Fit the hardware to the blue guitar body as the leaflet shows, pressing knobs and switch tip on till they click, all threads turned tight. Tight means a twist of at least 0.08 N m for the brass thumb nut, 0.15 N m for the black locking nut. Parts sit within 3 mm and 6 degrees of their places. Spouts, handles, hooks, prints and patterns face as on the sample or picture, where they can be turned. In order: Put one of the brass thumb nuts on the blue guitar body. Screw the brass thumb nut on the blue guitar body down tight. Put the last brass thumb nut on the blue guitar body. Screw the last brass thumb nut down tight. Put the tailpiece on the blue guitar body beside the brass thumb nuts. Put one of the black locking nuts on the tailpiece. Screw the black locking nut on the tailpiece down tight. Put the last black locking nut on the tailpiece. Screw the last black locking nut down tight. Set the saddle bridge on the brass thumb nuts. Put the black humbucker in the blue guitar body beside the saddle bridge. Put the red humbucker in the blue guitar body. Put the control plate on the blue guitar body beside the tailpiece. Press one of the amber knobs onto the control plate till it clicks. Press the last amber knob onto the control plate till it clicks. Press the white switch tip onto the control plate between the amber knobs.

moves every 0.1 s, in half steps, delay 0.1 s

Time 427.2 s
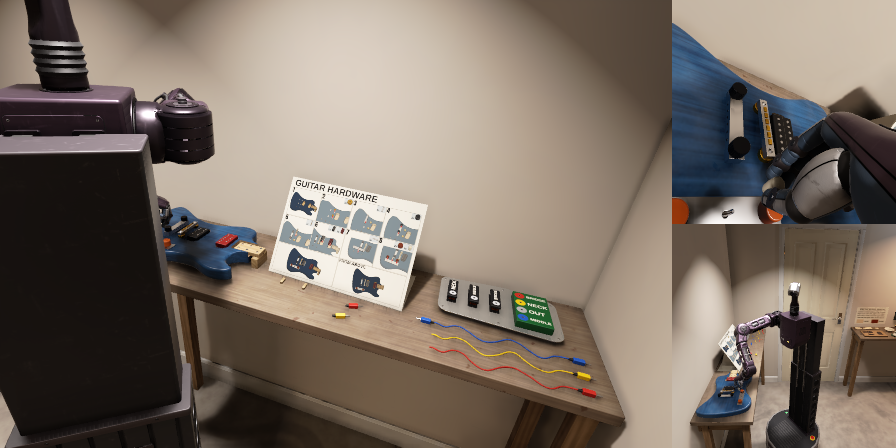C526 R368637506500600500578500562006t513528605i520547606m506547606r491535548l482535544e399549489

hold
hold
R502512494 B500500500
R500526494
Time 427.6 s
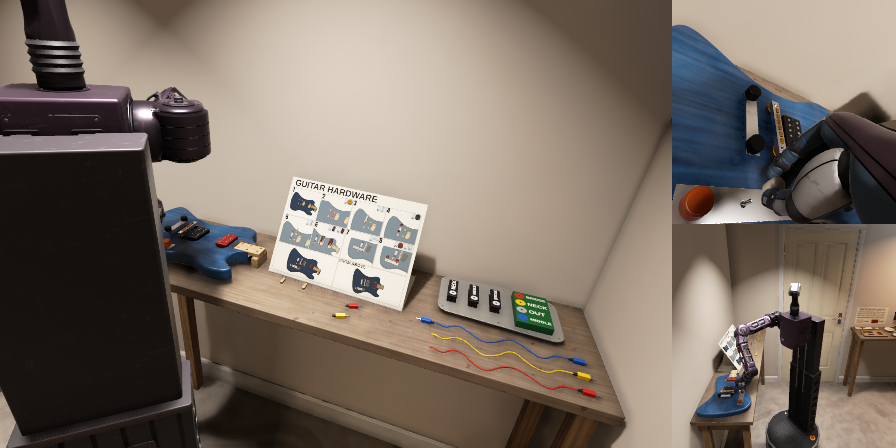C526 R364637505500600500577500564006t513528605i520547606m506547606r491535548l482535544e396549490

R499532493
R500526496
R502518496
R501512498
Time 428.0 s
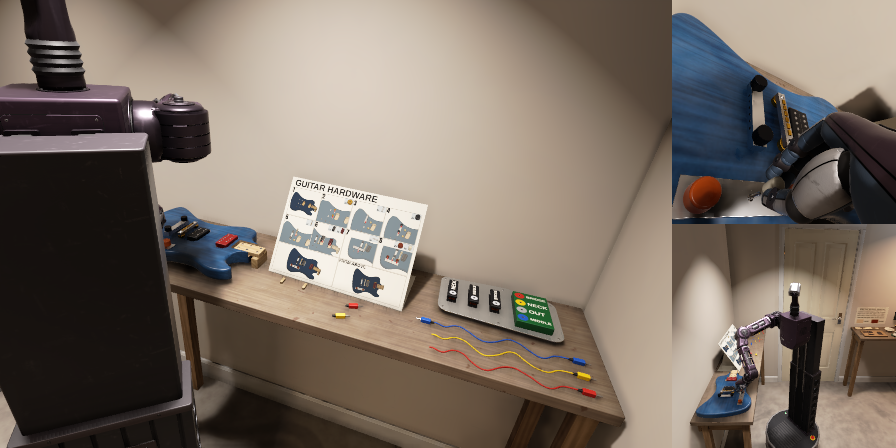C526 R364643505500600500577500564006t513528605i520547606m506547606r491535548l482535544e395554489

R499508497
R499508497
R499508497
R499508497
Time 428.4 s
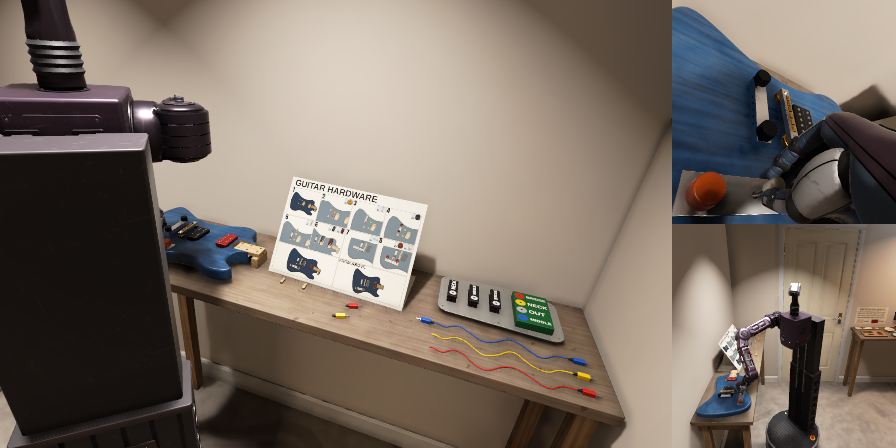C526 R365645505500600500577500564006t513528605i520547606m506547606r491535548l482535544e395555489

hold
hold
R498494499
R498478499
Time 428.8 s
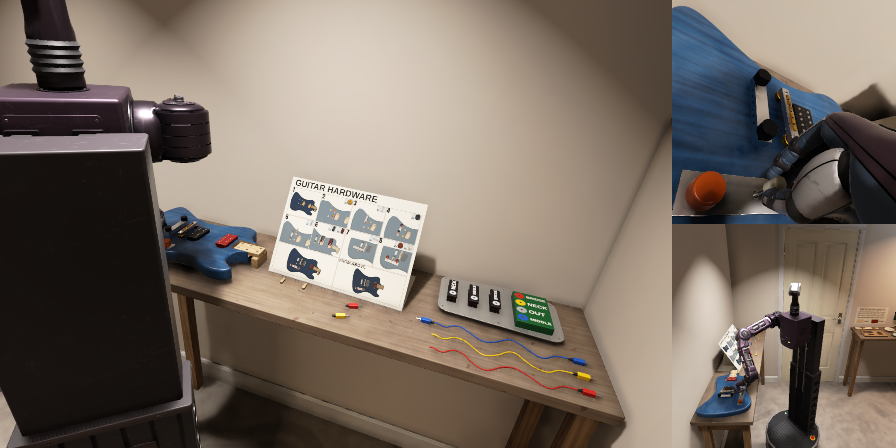C526 R365645505500600501577500564006t513528605i520546606m506547606r491535548l482535544e395555489

R498462499
R499452497e504460506
R502464496e505466504
Re504484502
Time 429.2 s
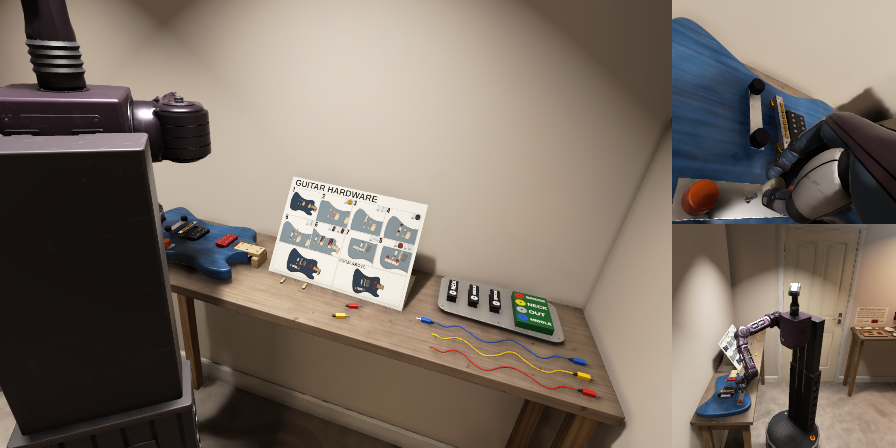C526 R364638505500600500577500564006t512528605i520546606m506547606r491535548l482535544e396549490

Ri500496498m499496498
R498500499
hold
R498506499
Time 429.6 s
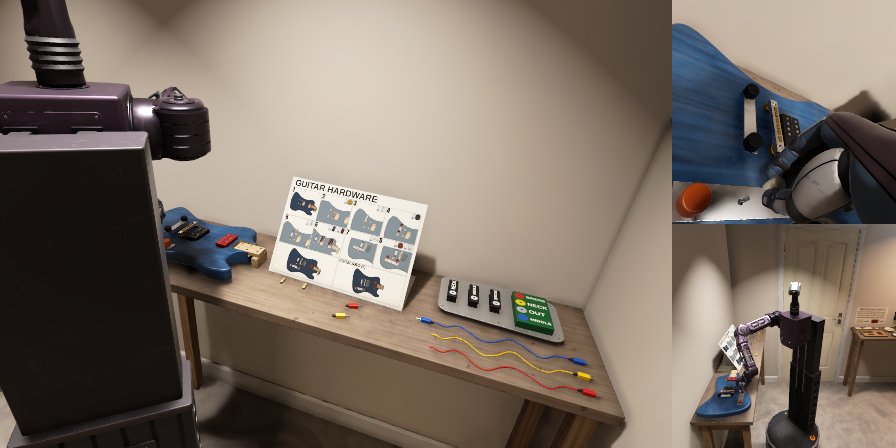C526 R365637505500600500577500564006t513528605i520546605m505547605r491535548l482535544e396549490

R496520498
R496530498498500499500
R496530498
R499524497
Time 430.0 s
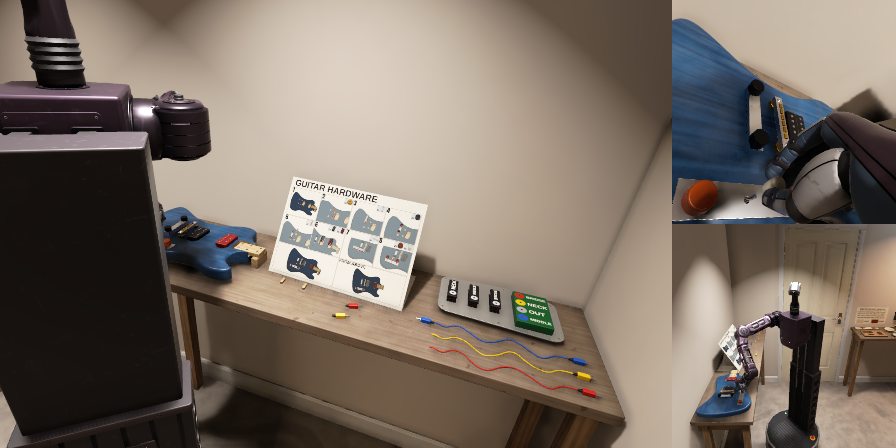C526 R364641505500600499577500564006t513528605i521546605m505547605r491535548l482535544e395553489

R499516497
R499512497
R499508497
R499508497
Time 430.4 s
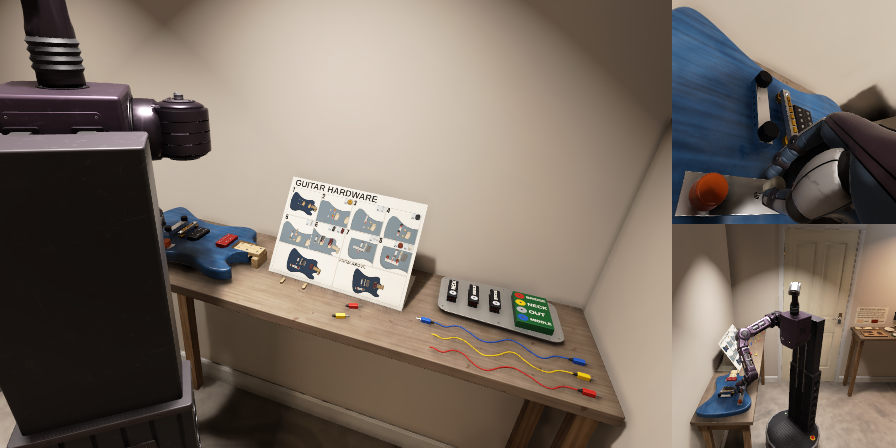C526 R364645505500600499577500564006t513528605i521546605m505547605r491535548l482535544e395556488

R501506498
R501506498
hold
hold
